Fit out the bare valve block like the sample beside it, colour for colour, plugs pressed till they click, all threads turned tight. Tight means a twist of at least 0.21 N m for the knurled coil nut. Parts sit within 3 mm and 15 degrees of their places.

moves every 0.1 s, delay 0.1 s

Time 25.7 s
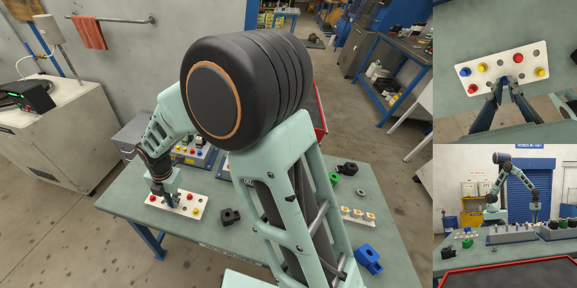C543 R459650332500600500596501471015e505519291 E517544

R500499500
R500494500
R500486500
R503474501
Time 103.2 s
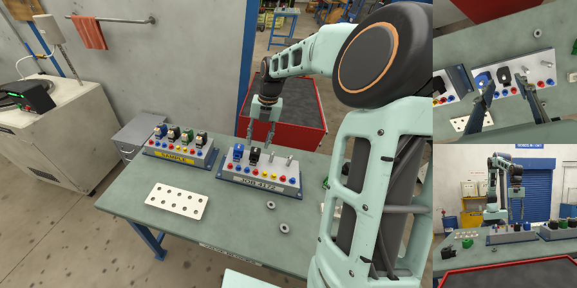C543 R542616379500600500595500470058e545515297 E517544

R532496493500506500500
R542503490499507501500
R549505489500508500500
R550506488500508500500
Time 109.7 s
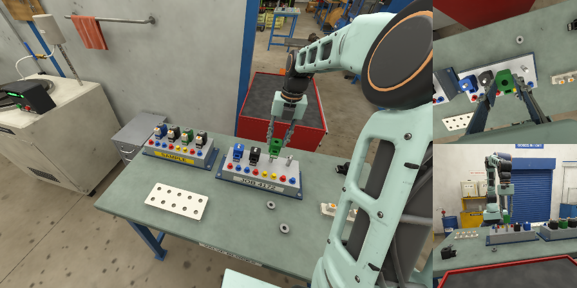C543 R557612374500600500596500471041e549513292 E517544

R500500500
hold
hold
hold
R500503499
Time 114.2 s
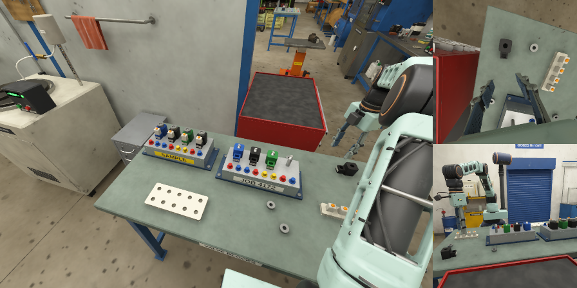C543 R627623374500600499517499401060e574532306 E517544

R545519501501522499500
R536526501500519500500
R523530501500515499500
R513529500500510499500
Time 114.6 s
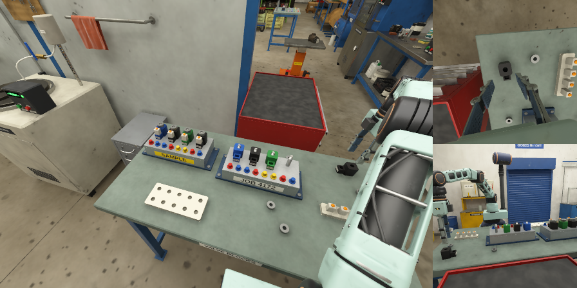C543 R645632374499600499485499401060e586547311 E517544

R504520500501505499500
R501513500501502499500
R500507500
hold
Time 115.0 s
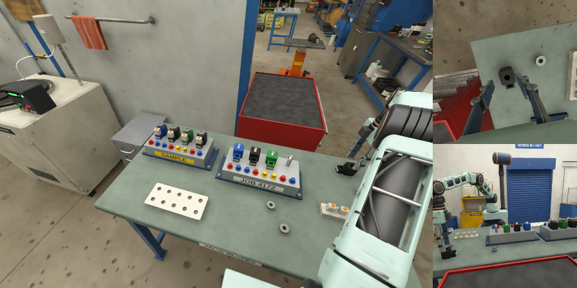C543 R647641374500600500478500402060e588551313 E517544

hold
hold
hold
R500501497500499500500
R500503494500498500500
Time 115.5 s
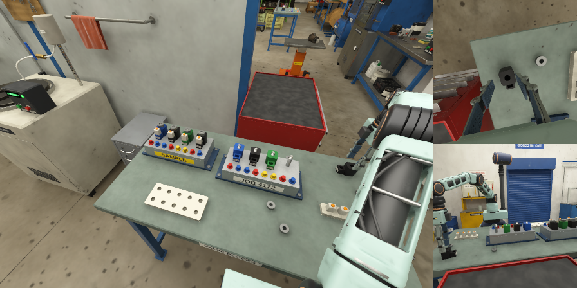C543 R647641374500600500478500402060e588551313 E517544

R501508495
R501512498500499500500
R500512499
R500508500500500500471
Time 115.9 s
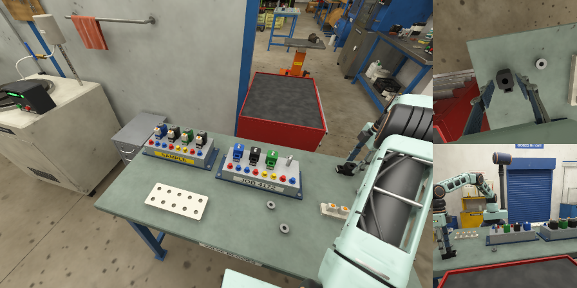C543 R648644372500600500480500402060e588551313 E517544

R499504500
hold
R500500500
hold
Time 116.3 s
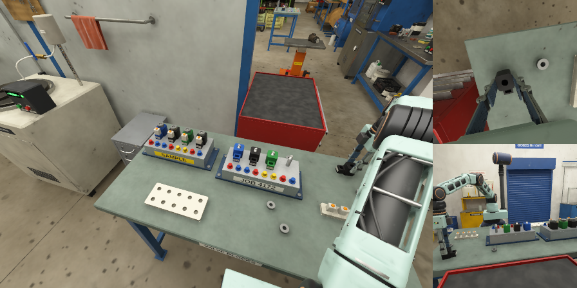C543 R647646372500600500480500402042e588552313 E517544

hold
R500499500
R500493500
R499484500500499500500
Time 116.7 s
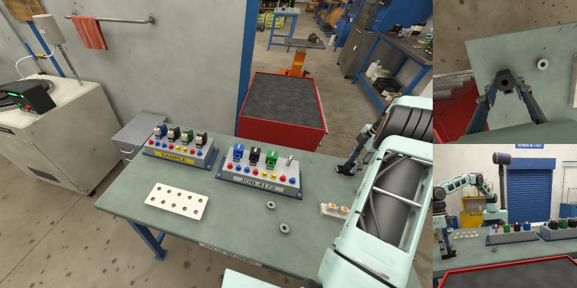C543 R647646372500600500480500402041e588552313 E517544

R495470500500496500500
R489459500500491500500
R477457499500485500500
R465461498500480501500
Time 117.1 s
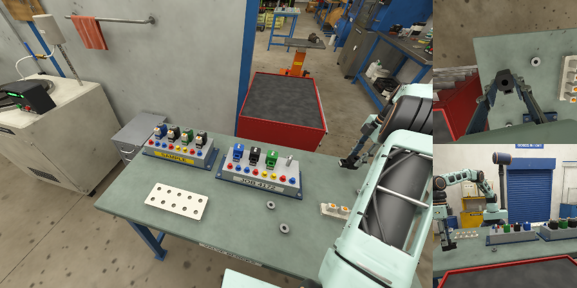C543 R644633372500600500490500400041e586546311 E517544

R456470497500477501500
R451475497499475501500
R450479497499475500500
R451480498500475500500
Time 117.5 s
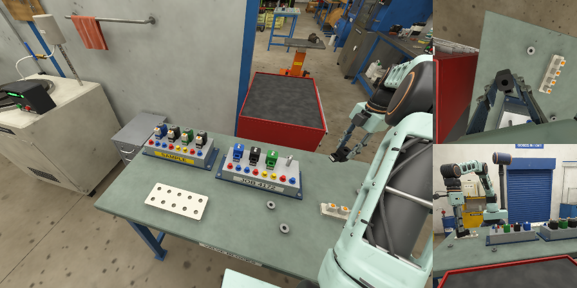C543 R624620371500600500526500403041e575530305 E517544

R450480497500475501500
R450480497499475501500
R450480498499474501500
R450480498499474501500
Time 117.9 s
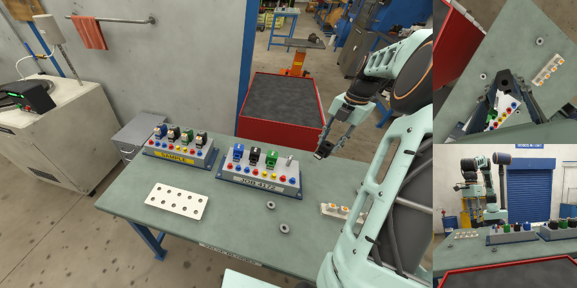C543 R605613370501600500556500417041e564519297 E517544

R452481498500474501500
R457484497500475501500
R463489497500476501500
R470497498499479501500
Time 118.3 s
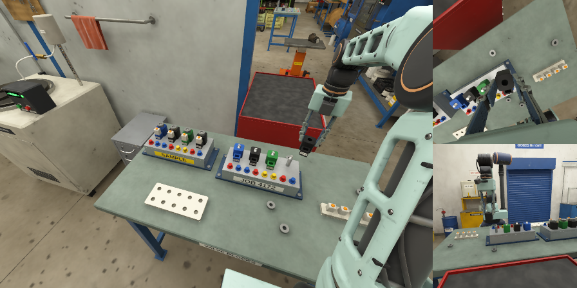C543 R583604369501600500586500449041e556513290 E517544

R477510499499483501500
R486520500500489501500
R494520500500494501500
R498512500500498500500
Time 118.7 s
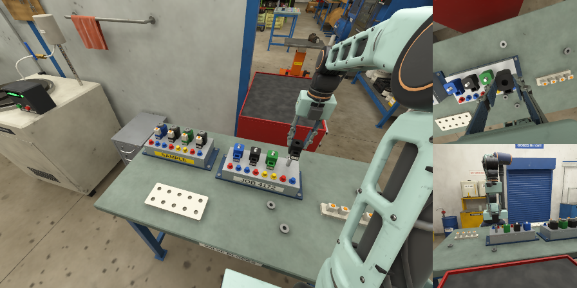C543 R574610369500600500595500470041e554512289 E517544

R500505500
hold
hold
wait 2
R500503498
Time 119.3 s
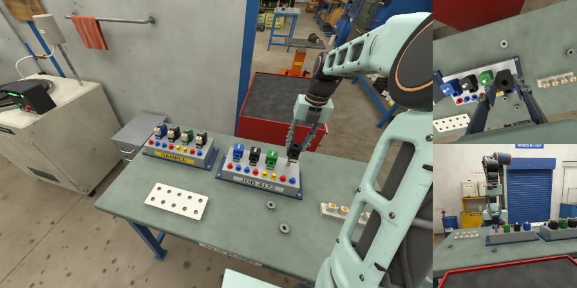C543 R574612369500600500596500471041e554512290 E517544

R500507498
R500510498
R500511499
R500512500
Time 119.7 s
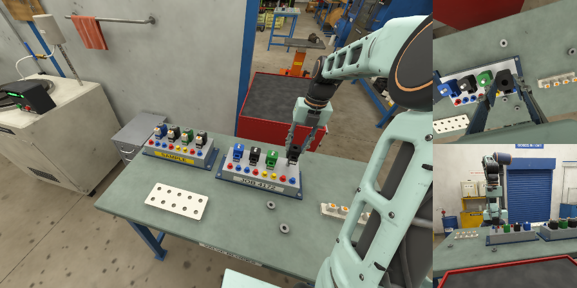C543 R574615368500600500596500471041e554513290 E517544

R500512500
R500511500
R500511500
R500511500
